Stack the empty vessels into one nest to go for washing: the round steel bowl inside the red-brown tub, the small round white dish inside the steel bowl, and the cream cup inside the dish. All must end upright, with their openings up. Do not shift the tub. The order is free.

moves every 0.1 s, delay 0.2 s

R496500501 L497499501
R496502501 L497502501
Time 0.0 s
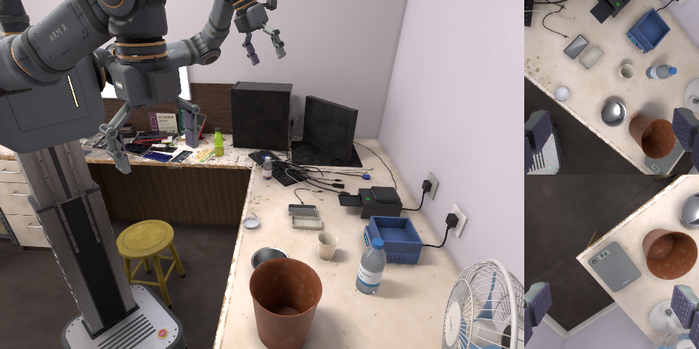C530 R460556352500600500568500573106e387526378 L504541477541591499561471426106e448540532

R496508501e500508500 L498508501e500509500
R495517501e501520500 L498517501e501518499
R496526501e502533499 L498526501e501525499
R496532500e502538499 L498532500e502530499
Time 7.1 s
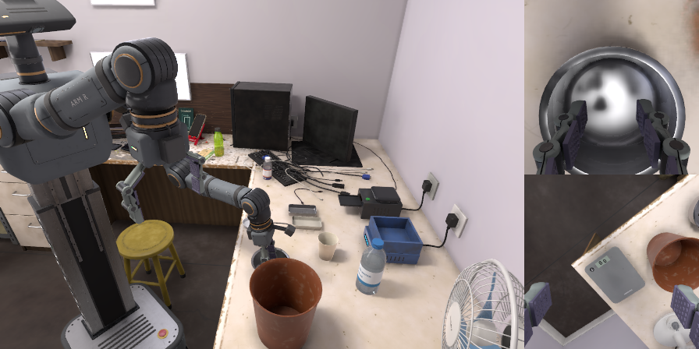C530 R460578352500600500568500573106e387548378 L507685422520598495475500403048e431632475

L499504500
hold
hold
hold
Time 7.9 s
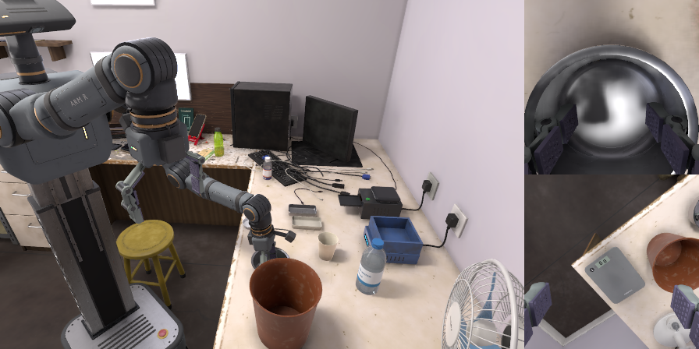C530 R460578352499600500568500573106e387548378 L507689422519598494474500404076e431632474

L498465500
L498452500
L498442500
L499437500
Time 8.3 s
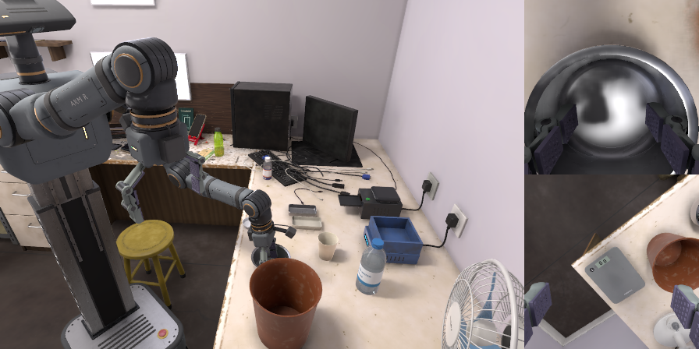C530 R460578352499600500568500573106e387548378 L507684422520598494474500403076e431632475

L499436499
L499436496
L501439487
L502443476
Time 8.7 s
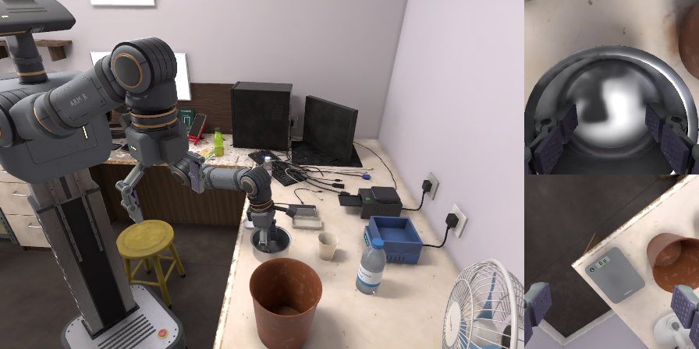C530 R460578352499600500568500573106e387548378 L507664422520598494474500404076e435629476

L503454461
L505466451
L505479443
L506488440500500500500
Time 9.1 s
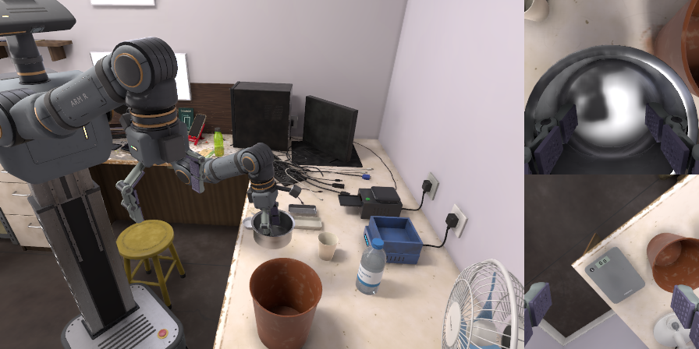C530 R460578352499600500568500573106e387548378 L508644415519598494474500403076e441623466

L506493439500500500500
L506496440
L505497445
L505498452
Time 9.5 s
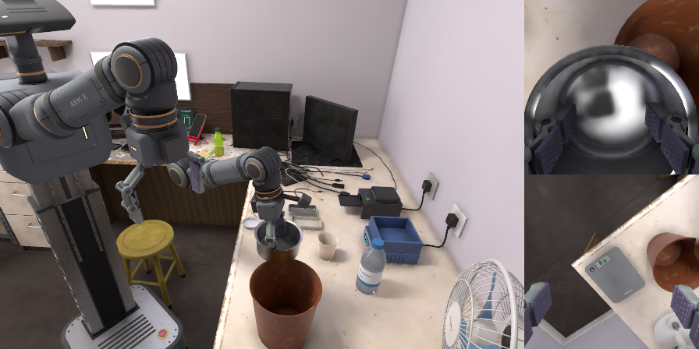C530 R460578352500600500568500573106e387548378 L511640394518598495474500403076e442612447

L503498463
L502497475
L499498487
hold
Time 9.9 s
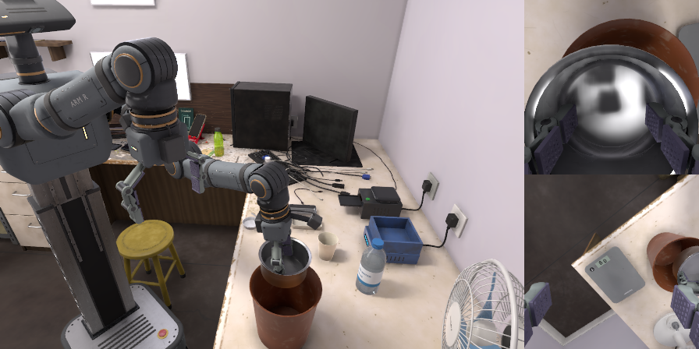C530 R460578352500600500568500573106e387548378 L514639377518598496474501403076e444597434

hold
hold
hold
hold
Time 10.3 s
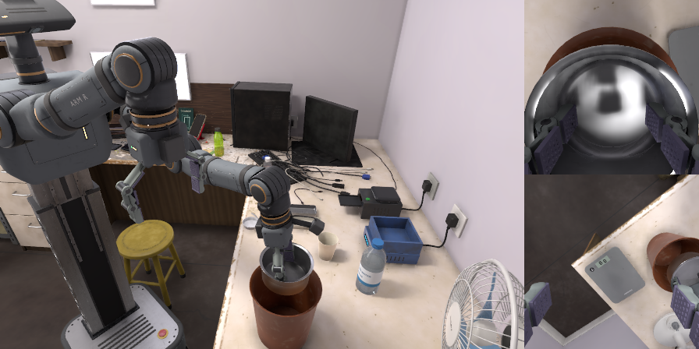C530 R460578352499600500568500573106e387548378 L514639373519598495474500403076e444592432

R495503501e500505499 L498501501e502497499
R495509501e500511499 L498507501e502503499
R495518502e500519499 L498515501e502511499
R496525502e501528499 L498523501e501518499
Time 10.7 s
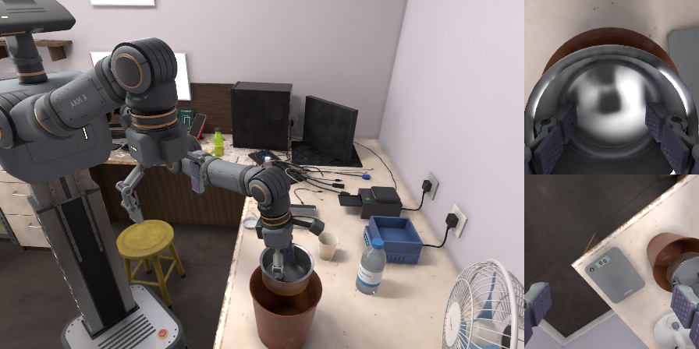C530 R460578352499600500568500573106e387548378 L514640373519598495474500403076e444593432

R496531502e502536498 L498529501e501521499
R496531501e502535498 L498529501e501522499
R495529501e500530499 L497527502e501522499
R495526501e499525499 L497523502e501522499
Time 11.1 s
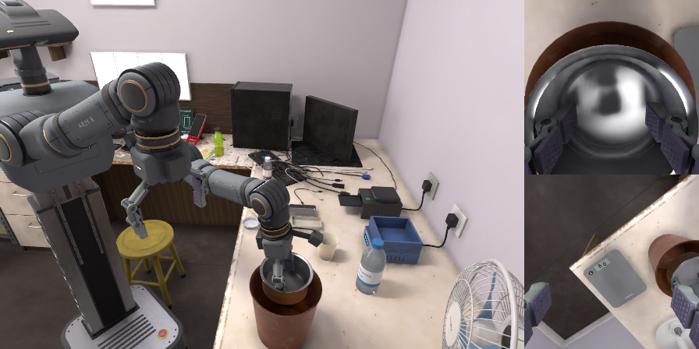C530 R460587352500600500568500573106e388557378 L514649373519598495474500403076e444599432

R495525502e499523499 L497523502e501521499
R495525502e499523499 L498523501e501520499
R495526501e499524499 L498525501e501521499
R496527501e499525499 L498525501e501522499
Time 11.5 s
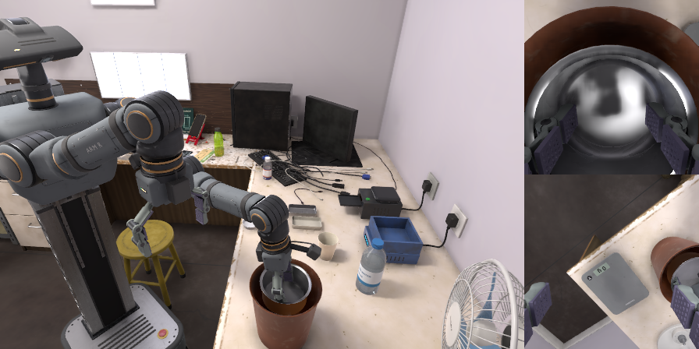C530 R460597352499600500568500573106e388568378 L514658373519598495474500403076e444609433

R496526501e499524499 L497524501e501522499
R496526501e499524499 L497523501e501521499
R495525502e499524499 L497523501e501521499
R495524501e499524499 L497523502e501522499
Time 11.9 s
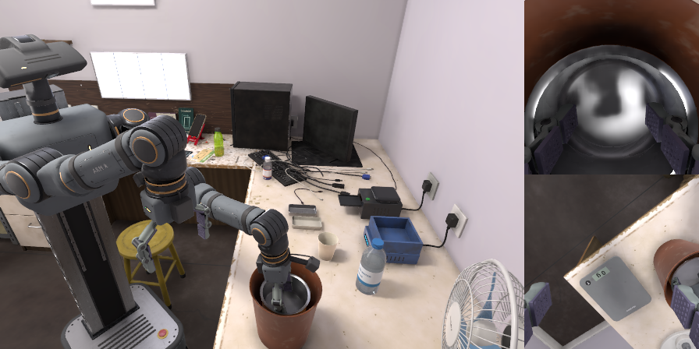C530 R460605352499600500568500573106e388577378 L514667373519598495474500403076e444618432

R495520501e498517500 L498519502e501520499
R496514501e497507501 L498512501e502514499
Re496500501 L498504501
hold
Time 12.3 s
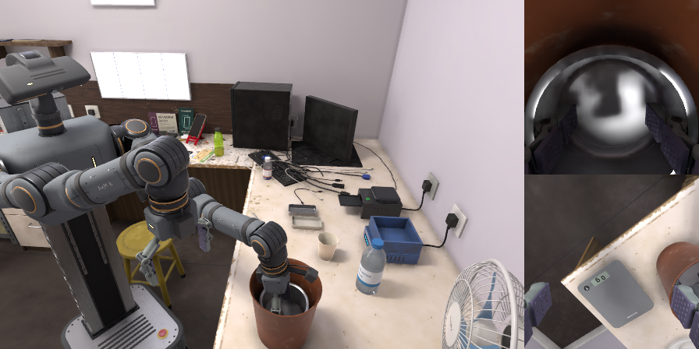C530 R460615352499600500568500573106e388586378 L514676373519598495474500403076e444627432

hold
hold
hold
hold
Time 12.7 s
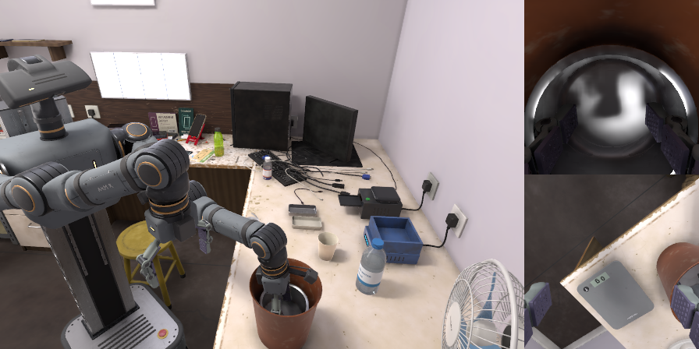C530 R460615352500600500568500573106e387586378 L514676373519598495474500403076e444630432

hold
hold
L497507501
L497517501500499500500
L497525501
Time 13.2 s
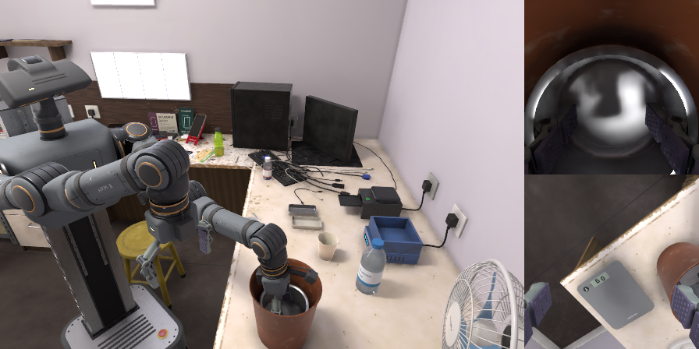C530 R460615352500600500568500573106e387586378 L514677373519598495474500403076e444630432

L498524501
L497519501500500500500
L497513501
L497508501
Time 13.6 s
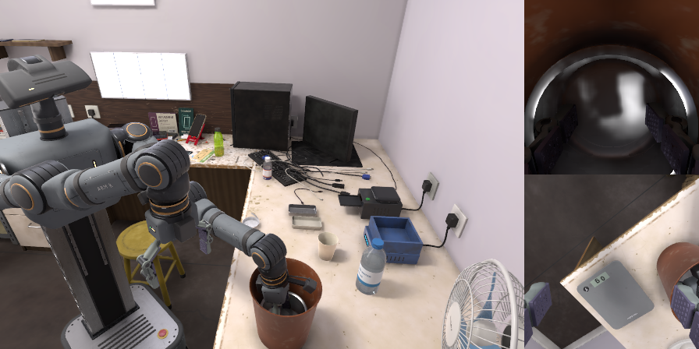C530 R460615352500600500568500573106e387585378 L514685373518598495475500403076e444630433

L498504502
L498502502
hold
hold
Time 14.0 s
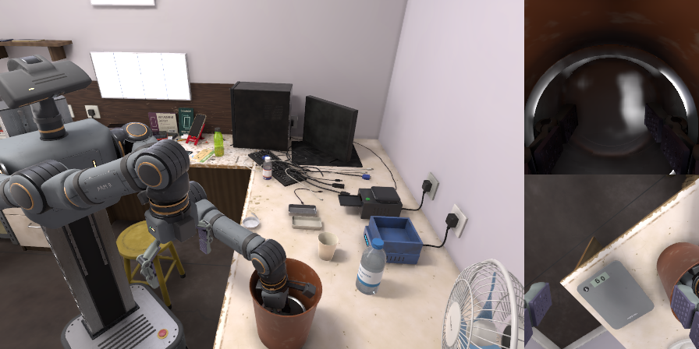C530 R460615352500600500568500573106e387585378 L514688373519598495475500403076e444630432

hold
L498501502500500500490
L498501502500500500490
L498501502500500500490
L498498501500500500487
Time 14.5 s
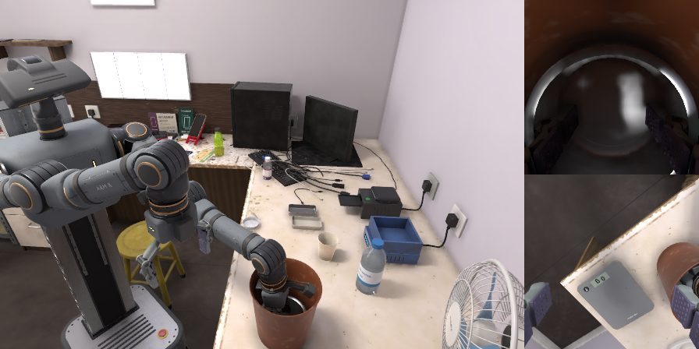C530 R460615352500600500568500573106e387585378 L514688373519598495475500403075e444630432

L497497501
hold
hold
hold
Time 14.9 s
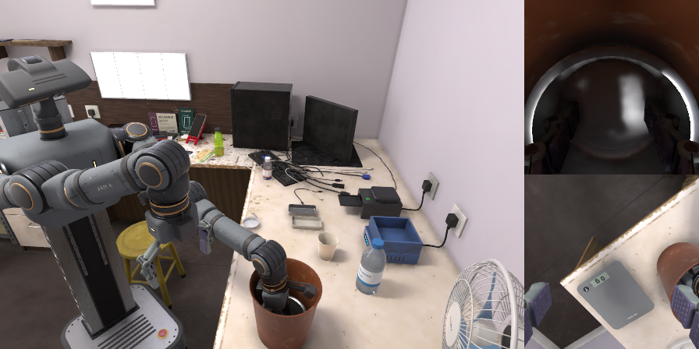C530 R460615352499600500568500573106e387585378 L514689373518598495475500403058e444630432

L497496502500500500460
L497490502500500500460
L497484502500500500461
L498481501
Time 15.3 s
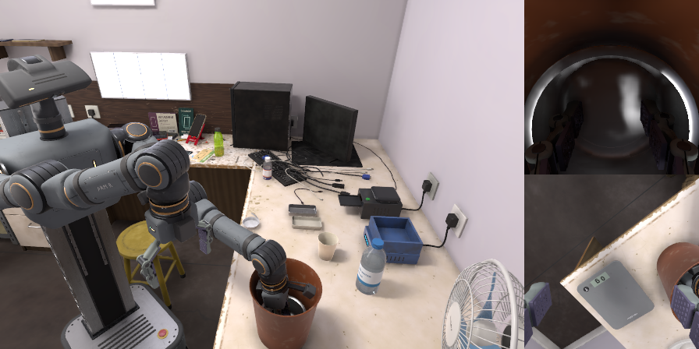C530 R460616352500600500568500573106e387584378 L514689373518598495475500403052e444630432

L498483502
hold
hold
hold
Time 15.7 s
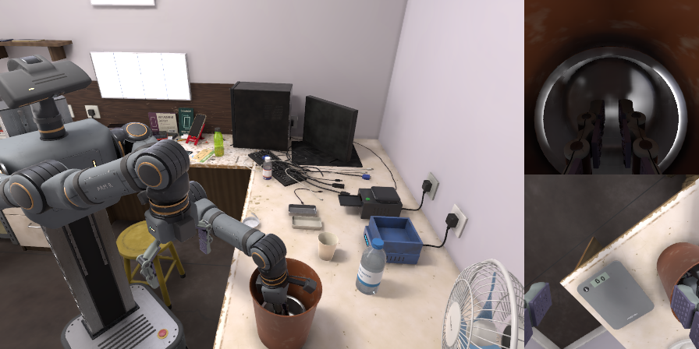C530 R460615352499600500568500573106e387584378 L514684373518598495475500403013e444630432

hold
hold
L497498501
hold
hold
L497499502
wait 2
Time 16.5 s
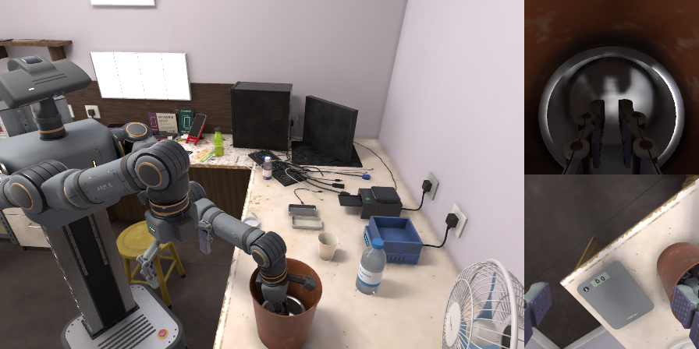C530 R460615352500600500568500573106e387584378 L514683373518598495475500403013e444630433

hold
R496498501e500504499 L498497501
R496493501e501499498 L498492501e501489499
R496486501e501490499 L498484501e501482499
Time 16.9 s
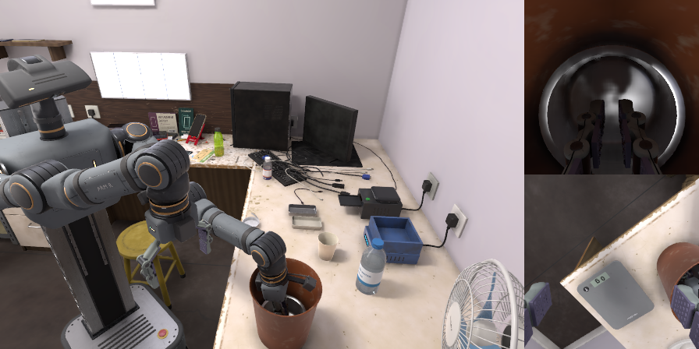C530 R460615352499600500568500573106e387584378 L514683373518598495475500403013e444631433

R496478501e500478499 L498476501e501475499
R496471502e498467500 L498469502e501470499
R496465502e496459501 L497464502e501467498
R496465501e497461501 L498465502e501466498
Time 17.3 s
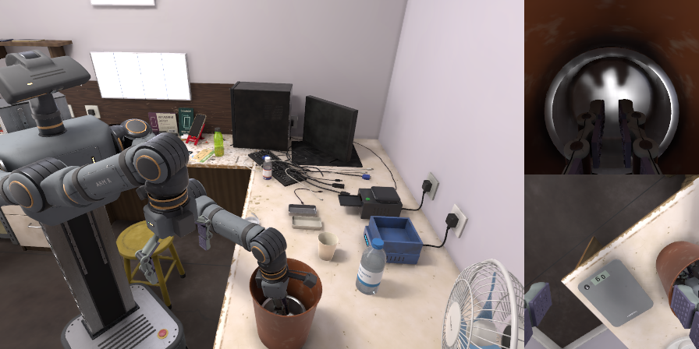C530 R460611352499600500568500573106e387582378 L514679373518598495475500403013e444627433

R496469501e498468500 L498469501e501467498
R496472500e500473499 L498471501e501467498
R497473500e500473499 L498471501e501467499
R497471501e499472499 L498470501e501467498
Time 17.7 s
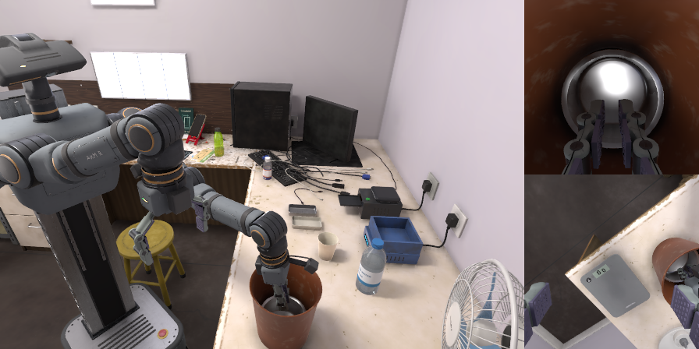C530 R460601352500600500568500573106e387569378 L514668374518598495475500403013e444617433

R496471501e500472499 L498470501e501467498
R496472502e500473499 L497470501e501467499
R496474501e501476499 L497472501e501468499
R496479501e503485497 L497478501e501469499
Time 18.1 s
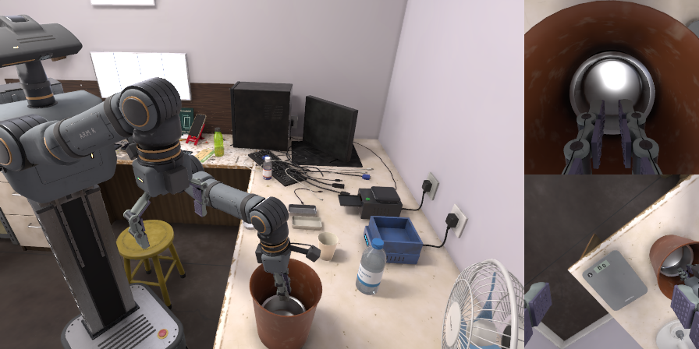C530 R460591352500600500568500573106e387559378 L514658373518598495475500403013e444607433

R496486501e502492498 L498485501e501477499
hold
hold
hold
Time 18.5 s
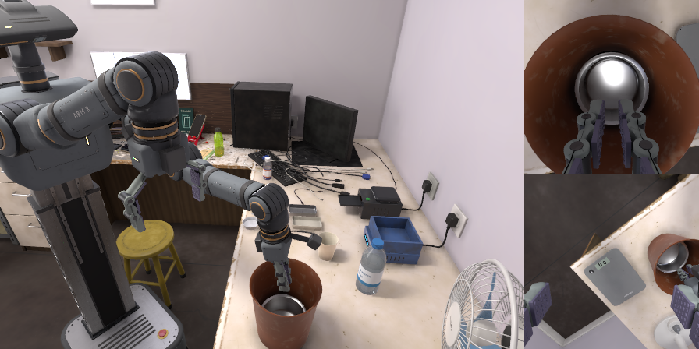C530 R460582352500600500568500573106e387552378 L514650373518598495475500403013e444598433

L499495501500500497500
L499492501499500495500
L499488501498500490500
L499485503496499487500
